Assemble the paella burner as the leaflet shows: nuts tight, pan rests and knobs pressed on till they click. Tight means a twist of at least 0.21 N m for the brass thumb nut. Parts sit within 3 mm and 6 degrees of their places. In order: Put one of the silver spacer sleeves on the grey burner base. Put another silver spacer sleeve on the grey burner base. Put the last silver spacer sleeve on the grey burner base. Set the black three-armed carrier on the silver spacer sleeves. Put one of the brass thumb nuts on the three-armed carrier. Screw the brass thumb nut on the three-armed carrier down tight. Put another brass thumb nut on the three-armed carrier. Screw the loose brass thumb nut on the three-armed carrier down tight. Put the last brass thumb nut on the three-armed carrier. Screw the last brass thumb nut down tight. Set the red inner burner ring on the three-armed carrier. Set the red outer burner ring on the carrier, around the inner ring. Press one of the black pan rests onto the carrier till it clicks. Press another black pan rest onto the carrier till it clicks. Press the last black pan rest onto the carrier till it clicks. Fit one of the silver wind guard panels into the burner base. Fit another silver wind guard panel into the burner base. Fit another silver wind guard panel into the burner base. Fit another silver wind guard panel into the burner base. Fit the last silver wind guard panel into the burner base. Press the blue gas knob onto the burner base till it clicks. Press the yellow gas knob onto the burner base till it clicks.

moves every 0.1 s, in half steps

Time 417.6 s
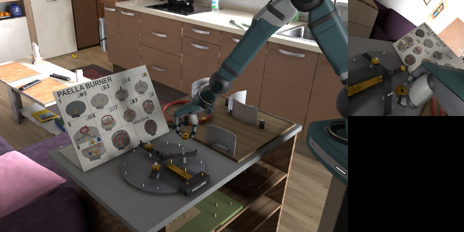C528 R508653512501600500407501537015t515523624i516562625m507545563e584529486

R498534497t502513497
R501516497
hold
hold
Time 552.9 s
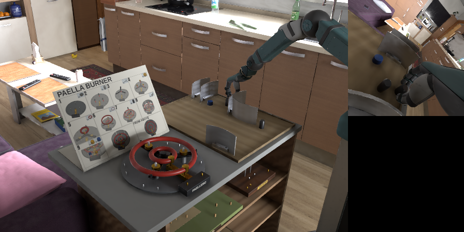C528 R574673643500600500449500586024t515528625i524566625m506567625e626565560

Rt500505500i500495500m500496500
Rt500504500i500495500m500496500
Rt500505500i500499500m500495500
Rt500500499m500495500
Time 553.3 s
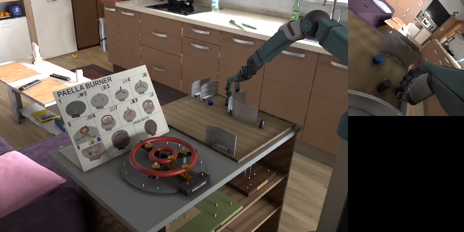C528 R574673643500600500449500586017t515531625i524562626m506563625e626565560

Rt500505498i499496499m500499499
Rt501512496i499492498m500496498
Rt501516495i499492497m500495497
Rt501515496i499493498
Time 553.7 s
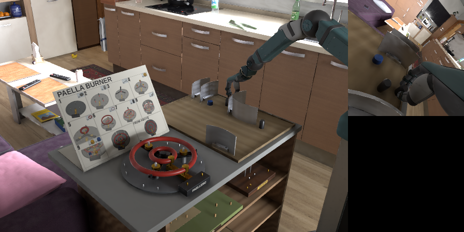C528 R574673643500600500449500586015t515532624i524561626m507562625e626565560

hold
hold
R500474500i498492498
R500446500
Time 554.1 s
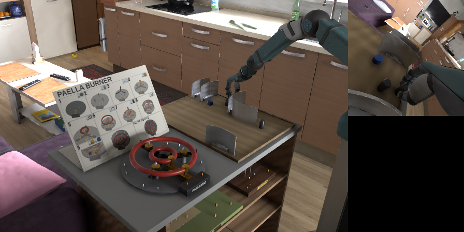C528 R574672643500600500449500586014t515533624i524561626m507563625e627564560

R500420500t502514495i498491497m499493497
R500408497
R491400489500498500500t502515495
R478404473500494500500t502516495
